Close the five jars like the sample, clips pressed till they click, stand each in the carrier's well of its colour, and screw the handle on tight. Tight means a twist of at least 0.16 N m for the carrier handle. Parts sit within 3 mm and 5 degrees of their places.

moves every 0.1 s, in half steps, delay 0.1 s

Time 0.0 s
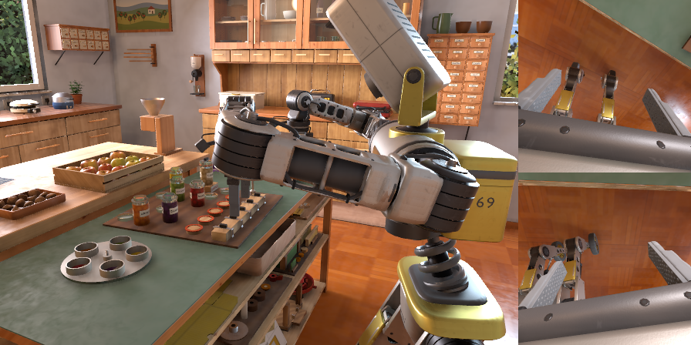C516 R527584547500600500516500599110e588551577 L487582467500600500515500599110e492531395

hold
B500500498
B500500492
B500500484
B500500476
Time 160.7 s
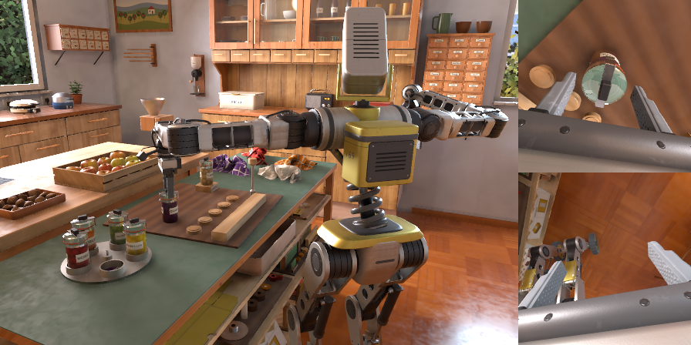C516 R641584632500600500596500528110e695552590 L421612572500600500464500593074e449551506

L500522500
L500512500
hold
hold
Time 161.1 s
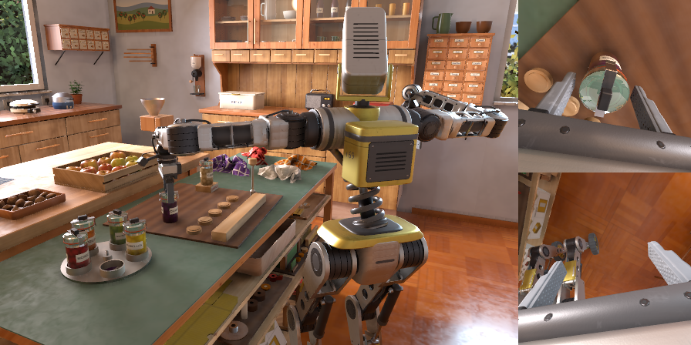C516 R641584632500600500596500528110e695552590 L421616572500600500464500593074e449551507

L500500500500500500472
hold
hold
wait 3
L500484500
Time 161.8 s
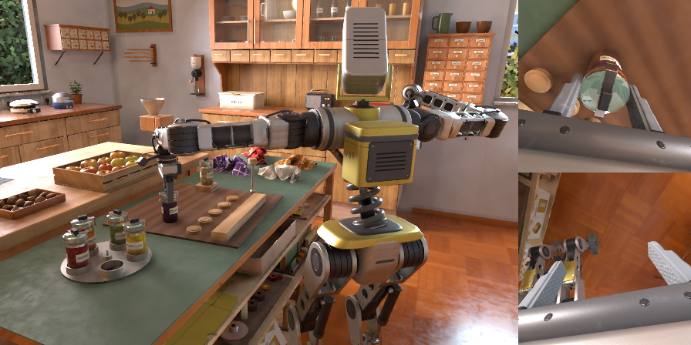C516 R641584632500600500596500528110e695552590 L421616572500600500464500593057e449551507

L500468500
L502448502
L502438500
L500458500
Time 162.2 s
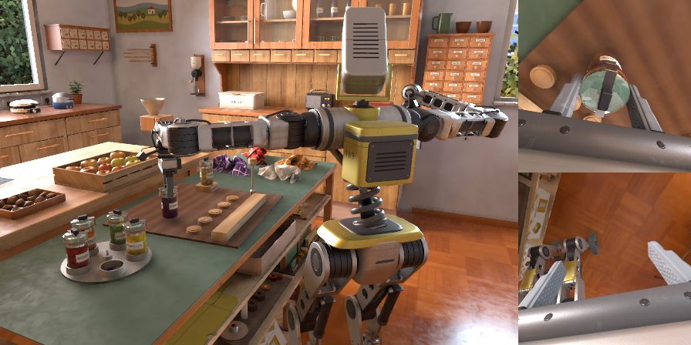C516 R641584632500600500596500528110e695552590 L421608572500600500464500593057e449550506

Le502506502
hold
hold
hold
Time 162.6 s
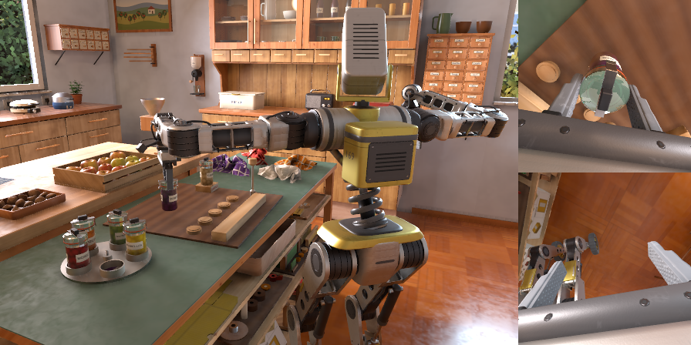C516 R641584632500600500596500528110e695551590 L421605572500600500464500593057e449551506

L494486473
L487474445
L483464422
L480458408e529522446
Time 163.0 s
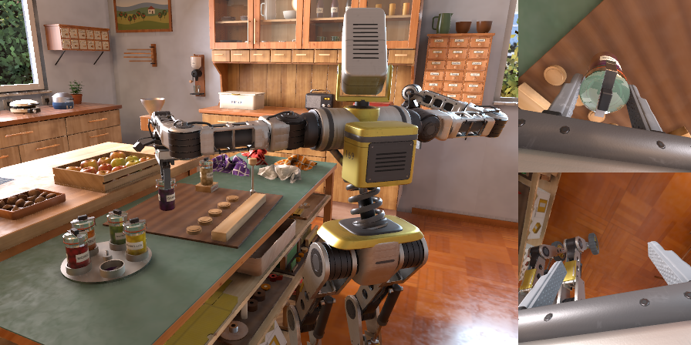C516 R641584632500600500596500528110e695551590 L419602566500600500464500593057e451552502

L479454402e531522449
L479456402e531498451
L477456399e531476453
L477456399e533464453
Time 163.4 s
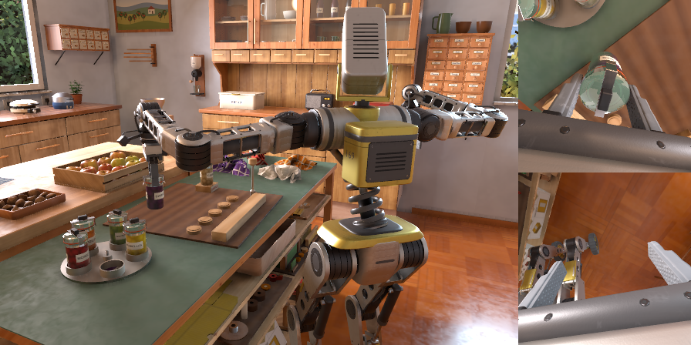C516 R641584632500600500596500528110e695552590 L415593545500600500464500593057e458554490

Re500498500 L479458400e536454457
L479462400e538444461
L477474397e537446467
L476484395e533468473
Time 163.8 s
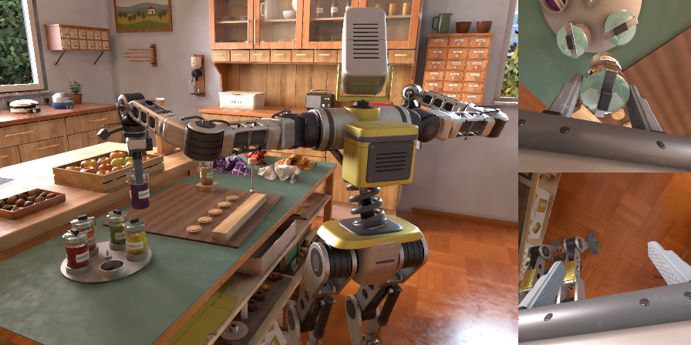C516 R641584632500600500596500528110e695551590 L410584523500600500464500593057e466545480

L476494393
L478506395
L480528412
L484552430
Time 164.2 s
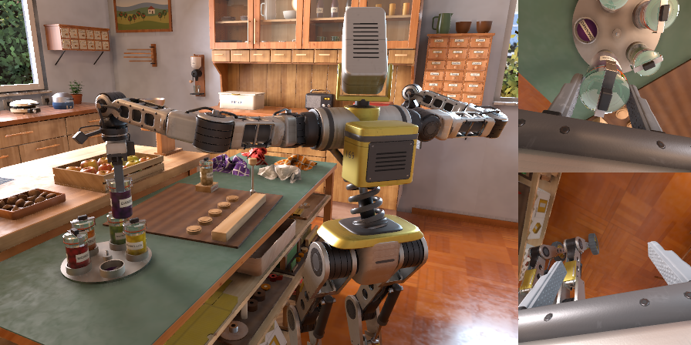C516 R641584632500600500596500528110e695552590 L405583499500600500464500593057e471541475

L489574451
L493586465
L496576478
L497554488
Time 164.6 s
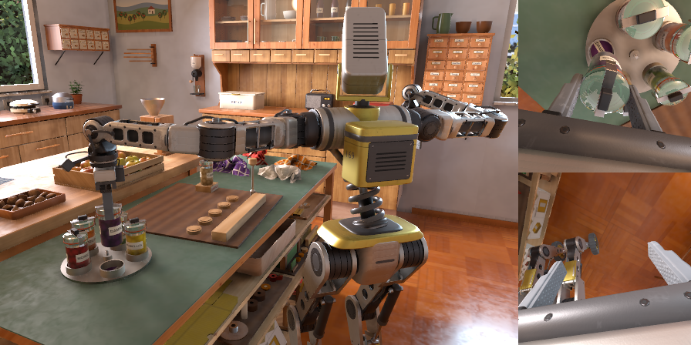C516 R641584632500600500596500528110e695552590 L402599487500600500464500593057e473546473

L500526496
hold
hold
L500496500
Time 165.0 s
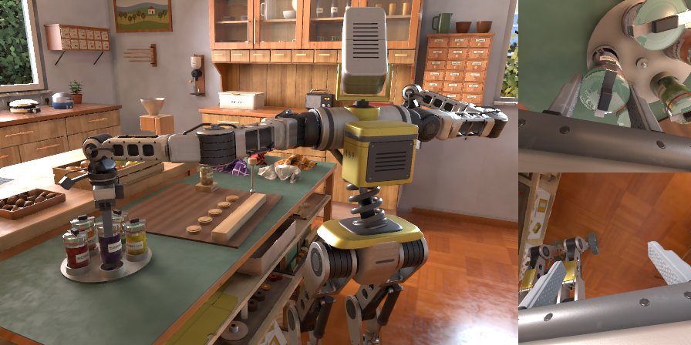C516 R641584632500600500596500528110e695552590 L402607486500600500464500593057e473548473

hold
L500500500
L498512500500498500500
L498526500
L498536502
